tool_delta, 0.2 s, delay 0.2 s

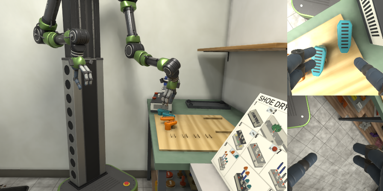R -300 158 1003, 29 93 -24, 72 -37 -59, 60, tips 0 -39 145, 12 38 146, -12 38 146. L 156 286 1188, -17 98 14, 57 -2 82, 63, tips 0 41 145, 12 -40 147, -12 -40 147. Base. Camera 396, 0 21 98, 100 -1 0

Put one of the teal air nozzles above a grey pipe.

R500500500500500500501t500500500i500500500m500500500 L492471527501503509501t500500500i500500500m500500500 B500500500
